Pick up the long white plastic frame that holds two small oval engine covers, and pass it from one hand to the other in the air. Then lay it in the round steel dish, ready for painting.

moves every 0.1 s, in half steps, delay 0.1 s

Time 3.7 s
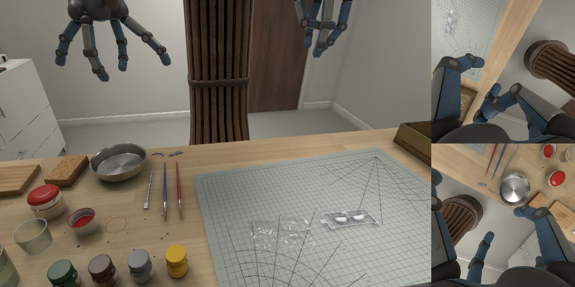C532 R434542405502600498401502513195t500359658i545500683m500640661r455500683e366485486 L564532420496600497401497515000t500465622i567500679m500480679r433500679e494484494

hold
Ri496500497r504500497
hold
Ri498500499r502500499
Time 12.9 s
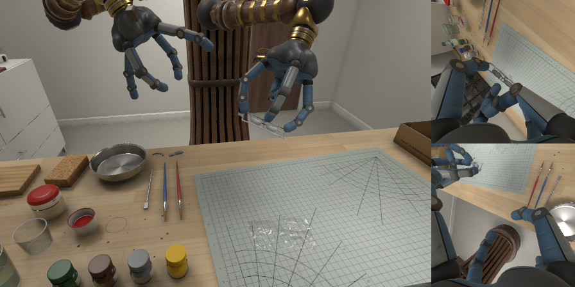C532 R472549403554583488424555535195t500359658i537500679m500640661r463500679e369517489 L528562381458577452496551586000t500465624i555501680m500480679r445501680e496517498

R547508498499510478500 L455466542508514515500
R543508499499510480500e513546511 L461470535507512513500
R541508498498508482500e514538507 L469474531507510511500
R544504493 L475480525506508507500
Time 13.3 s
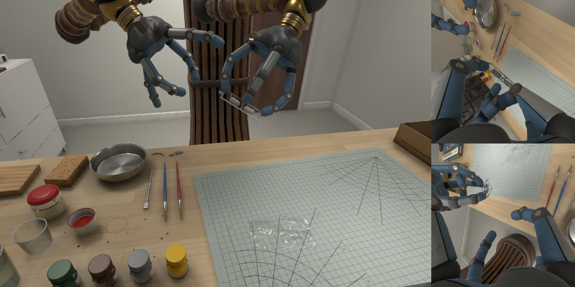C532 R482551402566573483437567540195t500359658i537500679m500640661r463500679e372528492 L518555390446574460500547588000t500465624i555501680m500480679r445501680e493512500

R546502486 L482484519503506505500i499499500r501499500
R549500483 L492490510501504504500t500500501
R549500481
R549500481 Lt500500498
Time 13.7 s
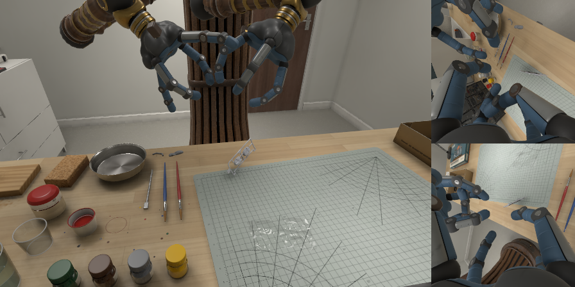C532 R492552399569570481441570540195t500359658i537500679m500640661r463500679e377531488 L513552393442573465502545589000t500466624i549500679m500480679r451500679e491510501

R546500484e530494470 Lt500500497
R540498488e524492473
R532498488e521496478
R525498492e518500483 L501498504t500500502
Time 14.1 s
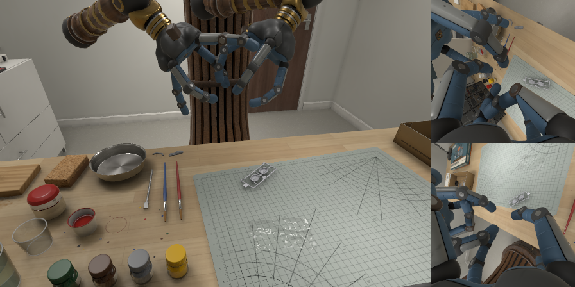C532 R501553395569570481441569540195t500359658i537500679m500640661r463500679e383529481 L513552393441573465502545590000t500465622i550500679m500480679r450500679e491510501

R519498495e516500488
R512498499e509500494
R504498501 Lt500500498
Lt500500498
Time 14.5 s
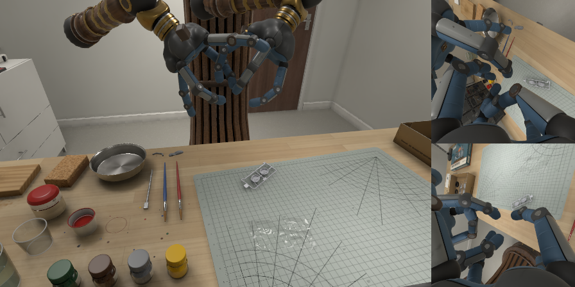C532 R505553393569570481441570540195t500359658i537500679m500640661r463500679e386529478 L513552393441573465502545590000t500465624i550500679m500480679r450500679e491510501

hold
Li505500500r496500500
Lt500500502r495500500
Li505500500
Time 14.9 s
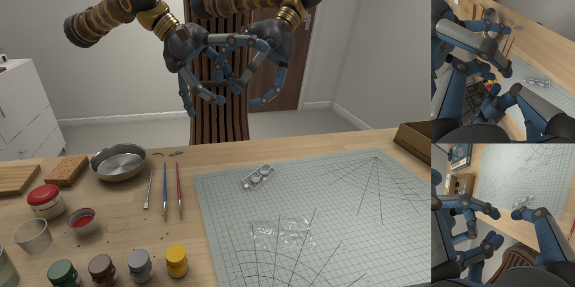C532 R505553393569570481441570540195t500359658i537500679m500640661r463500679e386529478 L513552393441573465502545590000t500465622i552500679m500480679r449500679e491510501

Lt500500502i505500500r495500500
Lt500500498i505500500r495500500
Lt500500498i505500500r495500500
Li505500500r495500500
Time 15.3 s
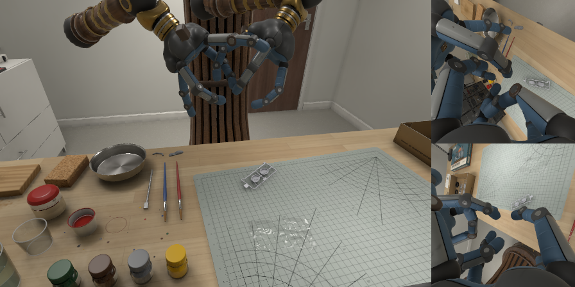C532 R505553393569570481441570540195t500359658i537500679m500640661r463500679e386529478 L513552393441573465502545590000t500465623i558500679m500480679r443500679e491510501

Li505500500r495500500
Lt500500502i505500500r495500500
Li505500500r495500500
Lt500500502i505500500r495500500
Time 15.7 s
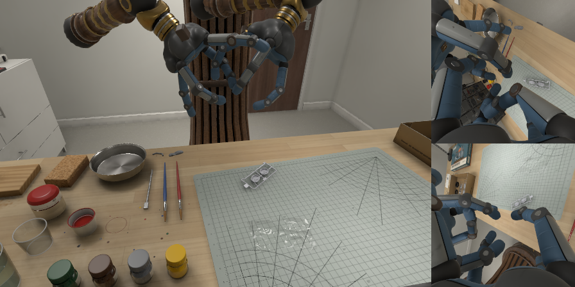C532 R505553393569570481441570540195t500359658i537500679m500640661r463500679e386529478 L513552393441573465502545590000t500465623i563500679m500480679r437500679e491510501

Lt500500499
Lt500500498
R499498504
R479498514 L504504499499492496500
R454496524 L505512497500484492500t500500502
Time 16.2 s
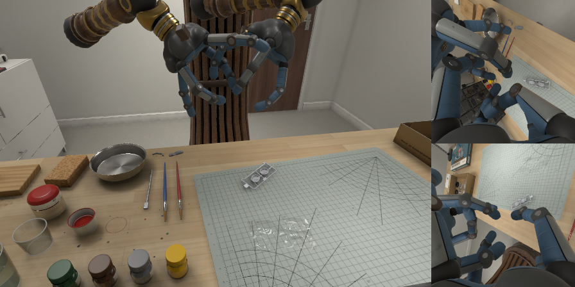C532 R505553393569570481441570540195t500359658i537500679m500640661r463500679e386529478 L513552393441573465502545590000t500465622i567500679m500480679r434500679e491510501

R432492532e457510544 L503518497499478488500e478512528
R417492531e451506552 L505520497496472484500t500500502
R409490523e456504548 L507524496496470484500t500500498
R406486511e463500542 L511526493498468482500
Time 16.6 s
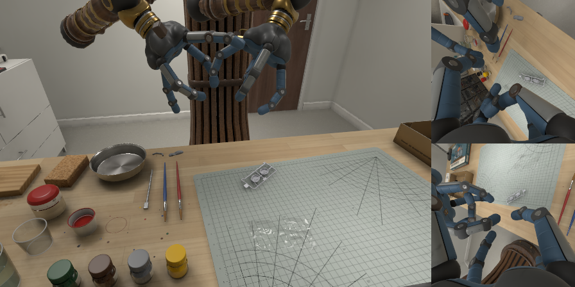C532 R491552398569570480441570540195t500359658i537500679m500640661r463500679e377531488 L514556392454577456492546589000t500465624i567500679m500480679r433500679e486513507

R407482501e468494535 L510526491498468482500
R411480491502500500500e473488525 L508524492498468482500
R417482490e478486520 L508526492496470483500t500500502
R423482490 L508526492496470483500
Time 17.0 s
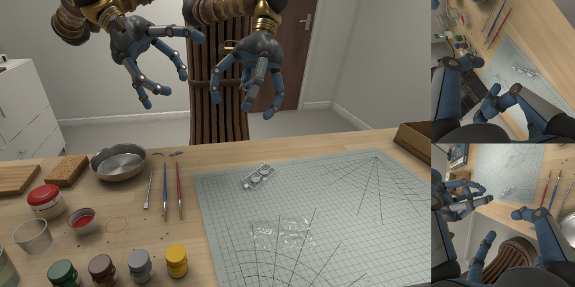C532 R470549398569569480441570540195t500359658i537500679m500640661r463500679e369530497 L517562389475581447477549584000t500465621i567500679m500480679r433500679e482518516

R434484492 L509526494498468482500t500500502
R445486493 L508524492498468482500t500501499
R455488495 L508526492496468483500
R466492496 L508526492496470483500
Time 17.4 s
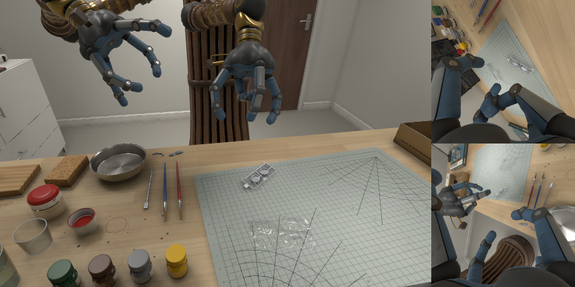C532 R454545396569569481441570541195t500359658i537500679m500640661r463500679e365527501 L519568386501581442464554576000t500466623i567500679m500480679r433500679e479525524

R482494501 L506526492496470483500
L508526492498468484500t500499501
L506526490498468484500e511514493
Re499494496 L508526490496470483500e515516486
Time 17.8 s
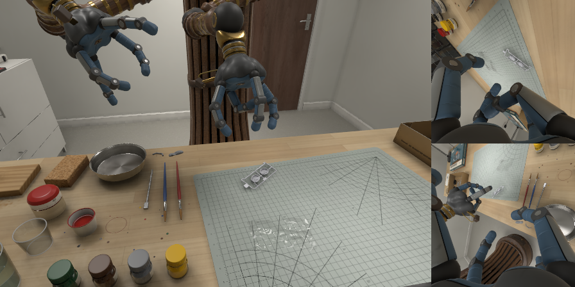C532 R450545396569569481441570541195t500359658i537500679m500640661r463500679e364527502 L521574384522579443455560566000t500466622i567500679m500480679r433500679e480529525

L508526490496472484500t500500499
L510528491497476486500
L510536491497480488500
L511544493498484492500
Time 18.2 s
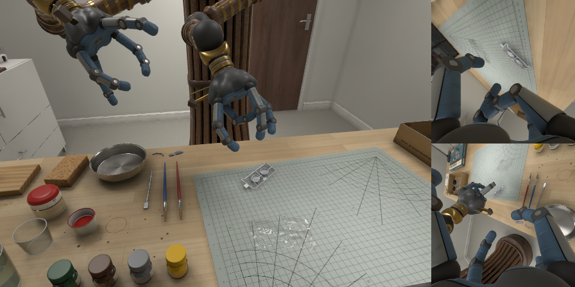C532 R450545396569569481441570541195t500359658i537500679m500640661r463500679e364526502 L523580382543574448450567555000t500465622i567500679m500480679r433500679e484533523

L509544494499492496500t500500502
L509540496
L506528499t500500502e512506489
L506520500t500500498
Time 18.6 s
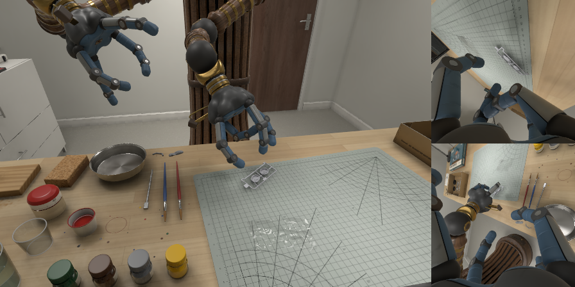C532 R450545395569570481441570541195t500359658i537500679m500640661r463500679e364526502 L525590380550572451449569550000t500465624i567500679m500480679r433500679e489538519

L504510501
hold
hold
Lt500500502
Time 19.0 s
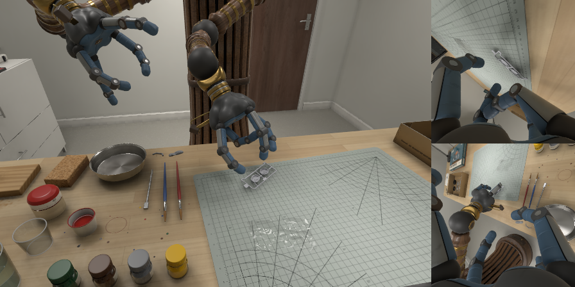C532 R450545396569569481441570541195t500359658i537500679m500640661r463500679e364526502 L526592379549572451449569551000t500465622i567500679m500480679r433500679e490538519

hold
Lt500500502
L501500504t500501499
L502516501500498500500
